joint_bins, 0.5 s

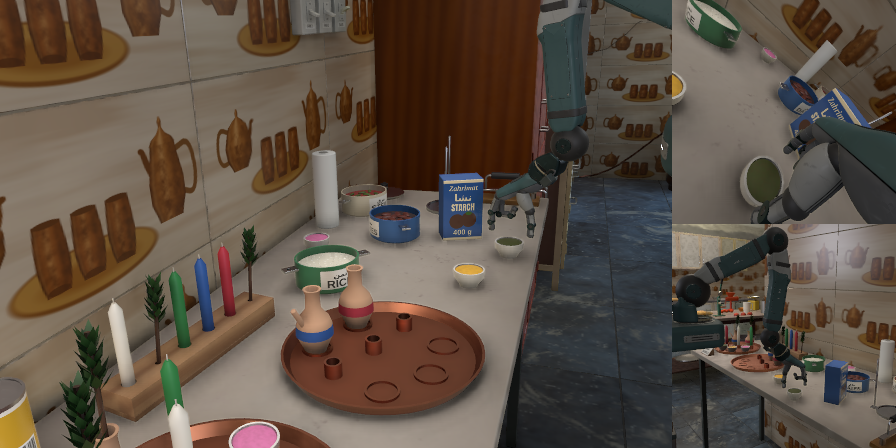R joints 11 52 137 -46 0, 443 -58 67, 0 0 -100, 98 -19 0, 54, tips 15 0 124, 15 93 126, 7 44 74. Torso joints 872. Base. Camera 143 1243 529, 48 -82 -32, -87 -49 -5

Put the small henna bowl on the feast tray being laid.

128 149 117 118 128 125 128 133 128 128 124 128 128 128 128 128 128 128 128
